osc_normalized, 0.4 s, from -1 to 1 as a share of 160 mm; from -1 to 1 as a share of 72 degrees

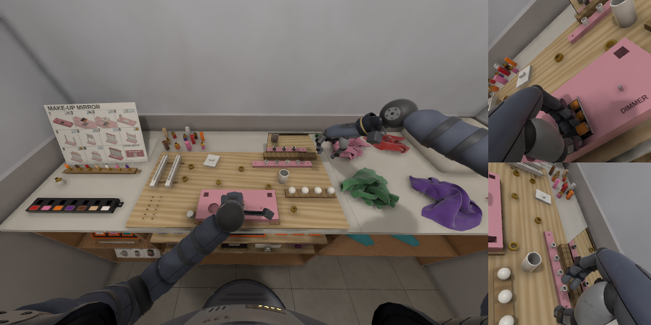R 560 -306 1033, 0 0 -100, 64 77 0, 31, tips 16 23 125, 24 69 126, 6 70 125, -10 40 66, -21 39 60. L 406 26 866, 0 2 -100, -100 -2 0, 10, tips 15 -34 125, 23 -58 126, 6 -59 125, -10 -43 56, -22 -42 51. Base. Head 0 48. Camera 129 0 1455, 67 0 -74, 0 -100 0

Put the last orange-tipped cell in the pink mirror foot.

[0.000, 0.000, 0.000, 0.000, 0.000, 0.000, 0.35, 0.000, 0.000, 0.000, 0.000, 0.000, 0.000, 0.000, 0.000, 0.000, 0.000, 0.000, 0.000, 0.000, 0.000, 0.000, 0.000, 0.004, -0.018, 0.000, 0.000, 0.000, 1.00, 0.000, -0.019, -0.004, 0.000, 0.008, -0.003, 0.002, 0.008, -0.004, 0.000, 0.000, 0.000, 0.000, 0.000, 0.000, 0.000, 0.000, 0.000, 0.000, 0.000]
